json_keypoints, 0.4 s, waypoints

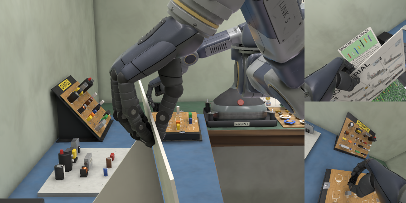R 512 -402 128, 5 -2 -100, 98 -21 6, 24, tips 16 27 124, 24 62 125, 5 70 126, -10 42 56, -22 42 51. L 170 716 376, -3 -10 -99, -97 -24 5, 0, tips 16 -39 124, 22 -52 125, 3 -50 124, -12 -48 122, -28 -50 109. Base. Camera 7 1209 531, 30 -93 -22, -95 -30 -3
{"right": {"points": [505.2, -400.5, 247.9, 490.0, -397.8, 126.9, 533.3, -407.0, 129.4], "thumb": [16.0, 26.8, 123.9], "index": [23.9, 62.5, 124.7], "middle": [5.4, 69.9, 125.8], "ring": [-10.5, 42.4, 55.9], "little": [-22.0, 41.9, 50.7]}, "left": {"points": [174.0, 727.2, 495.9, 160.4, 713.2, 377.0, 179.8, 717.9, 375.9], "thumb": [15.5, -39.2, 123.7], "index": [21.7, -51.8, 124.9], "middle": [3.3, -49.8, 123.8], "ring": [-12.3, -47.6, 121.6], "little": [-27.9, -49.7, 109.4]}, "base": [0.0, 0.0, 0.000]}

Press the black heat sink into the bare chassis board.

{"right": {"points": [487.3, -466.7, 247.9, 481.5, -461.2, 127.3, 502.1, -482.2, 129.0], "thumb": [15.0, 49.8, 115.9], "index": [22.6, 57.2, 123.3], "middle": [5.5, 52.9, 118.8], "ring": [-10.7, 42.6, 55.7], "little": [-21.5, 41.3, 51.4]}, "left": {"points": [174.5, 726.6, 496.3, 160.9, 712.6, 377.5, 180.3, 717.3, 376.4], "thumb": [16.7, -72.6, 106.4], "index": [18.3, -28.2, 111.8], "middle": [4.7, -41.3, 118.7], "ring": [-11.4, -42.5, 119.0], "little": [-27.8, -49.7, 109.4]}, "base": [0.3, 0.4, 0.000]}
